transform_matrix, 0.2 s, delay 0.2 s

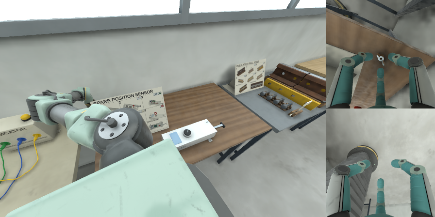R 281 -403 159, 0 0 -100, -70 -72 0, 57, tips 0 -36 147, 32 18 147, -31 18 147. L -115 734 30, 7 -5 -100, -72 69 -8, 42, tips 0 29 146, 25 -15 147, -25 -14 147. Base. Head 63 46. Camera 57 73 669, 32 62 -72, 89 -45 0
right matrix: 0.719 -0.695 0.004 0.281 -0.695 -0.719 -0.001 -0.403 0.004 -0.002 -1.000 0.159; gripper: 0.057; thumb: 0.000 -0.036 0.147; index: 0.032 0.018 0.147; middle: -0.031 0.018 0.147
left matrix: -0.689 -0.721 0.072 -0.115 -0.724 0.688 -0.046 0.734 -0.016 -0.084 -0.996 0.030; gripper: 0.042; thumb: 0.000 0.029 0.146; index: 0.025 -0.015 0.147; middle: -0.025 -0.014 0.147
base: 0.000 0.000 0.000
head: 1.101 0.799

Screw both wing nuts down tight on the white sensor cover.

right matrix: 0.719 -0.695 0.003 0.281 -0.695 -0.719 -0.001 -0.403 0.003 -0.002 -1.000 0.159
left matrix: -0.693 -0.717 0.071 -0.114 -0.721 0.692 -0.043 0.733 -0.018 -0.081 -0.997 0.016; gripper: 0.029; thumb: 0.000 0.022 0.145; index: 0.017 -0.010 0.144; middle: -0.017 -0.010 0.144
head: 1.099 0.799
